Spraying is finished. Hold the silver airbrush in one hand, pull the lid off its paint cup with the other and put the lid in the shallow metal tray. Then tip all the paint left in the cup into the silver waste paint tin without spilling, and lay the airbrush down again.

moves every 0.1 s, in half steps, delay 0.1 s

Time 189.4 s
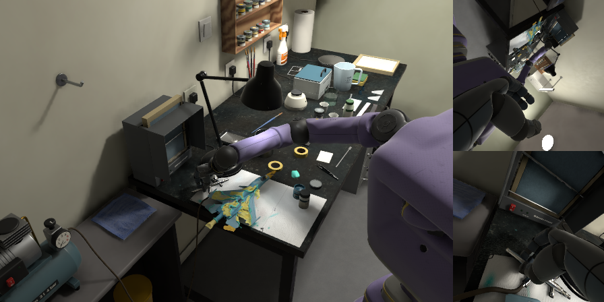C536 R476723504488599493449500586004t517531605i526550606m507550606e562679523 L552654332503414552486448415031t516483605i526437607m507437607e624677300

Rt499489501i500511500m500511500
Rt499487501i500511500m500511500
hold
Rt500495500i500503500
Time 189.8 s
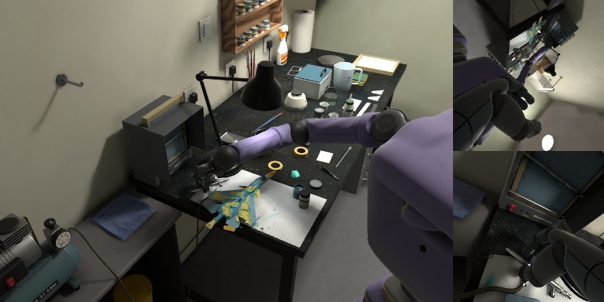C536 R476723504488599493449500586023t517521606i526560606m507560606e562679523 L552654332503414552486448415031t516483605i526437607m507437607e624677300

Rt500499500i500499500m500500501
Ri500499500m500499500
hold
R503494500m500499500
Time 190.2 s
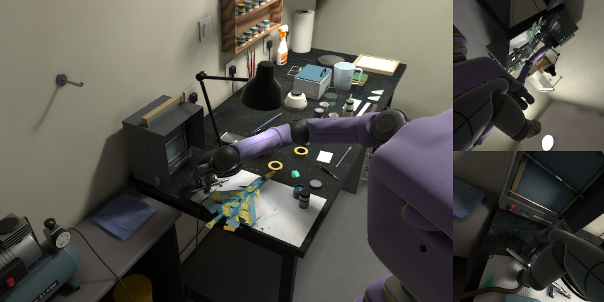C536 R476723504488599493449500586027t517519606i526561606m507561606e562679523 L552654332503414552486448415031t516483605i526437607m507437607e624677300

R503490500
R503480500
R503470500
R503456500
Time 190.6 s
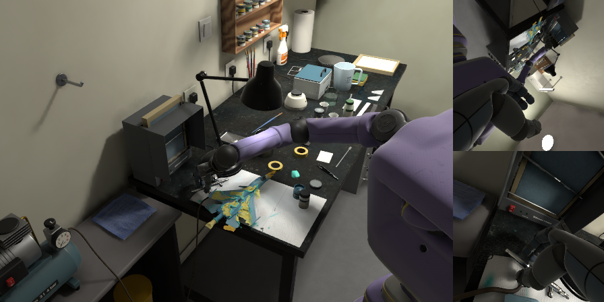C536 R476720504488599493449500586027t517519606i526561606m507561606e562678523 L552654332503414552486448415031t516483605i526437607m507437607e624677300

R503444500
R503434500
R503434500
R502442501
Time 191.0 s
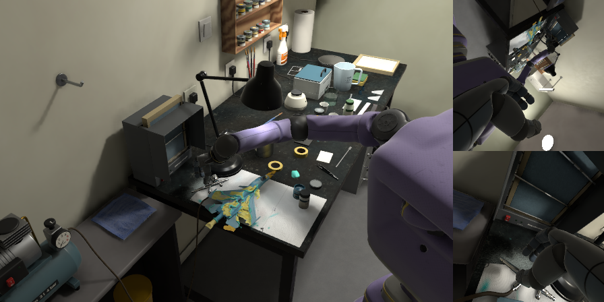C536 R476709504488599493449500586026t517519606i526561606m507561606e561674524 L552654332503414552486448415031t516483605i526437607m507437607e624677300

R503460500
R503478500
hold
hold
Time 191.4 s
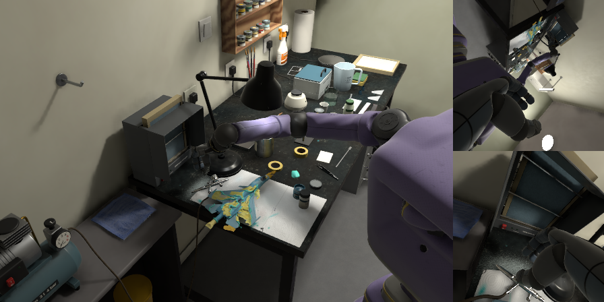C536 R476702504488599492449500586026t517519606i526561606m507561606e560673524 L552654332503414552486448415031t516483605i526437607m507437607e624677300

hold
hold
hold
hold
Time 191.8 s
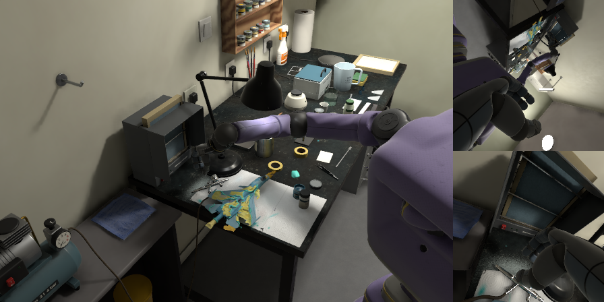C536 R476702504488599492449500586026t517519606i526561606m507561606e560673524 L552654332503414552486448415031t516483605i526437607m507437607e624677300

R503498500
hold
hold
hold
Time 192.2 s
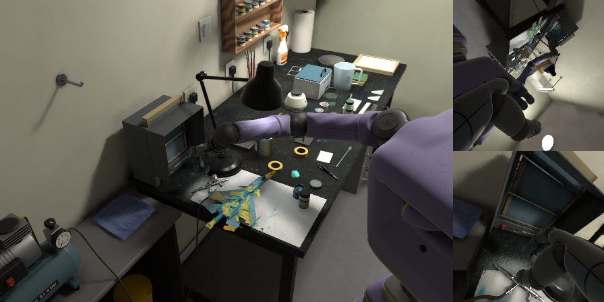C536 R476702504488599492449500586026t517519606i526561606m507561606e560673524 L552654332503414552486448415031t516483605i526437607m507437607e624677300

hold
hold
hold
hold
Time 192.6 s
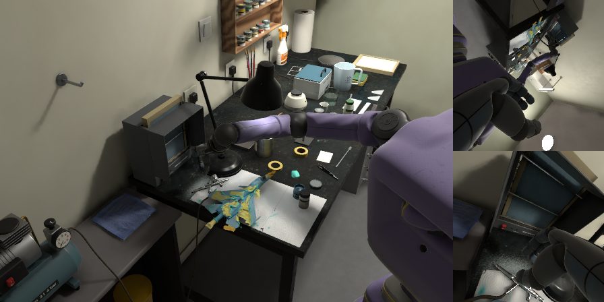C536 R476702504488599492449500586026t517519606i526561606m507561606e560673524 L552654332503414552486448415031t516483605i526437607m507437607e624677300

hold
hold
hold
hold
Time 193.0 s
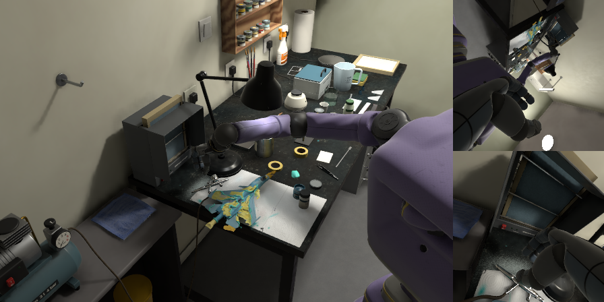C536 R476702504488599492449500586026t517519606i526561606m507561606e560673524 L552654332503414552486448415031t516483605i526437607m507437607e624677300

hold
hold
hold
hold
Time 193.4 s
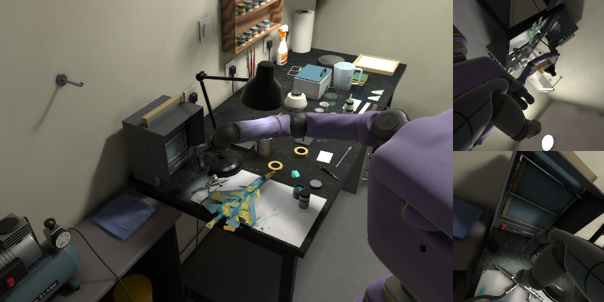C536 R476702504488599492449500586026t517519606i526561606m507561606e560673524 L552654332503414552486448415031t516483605i526437607m507437607e624677300

done
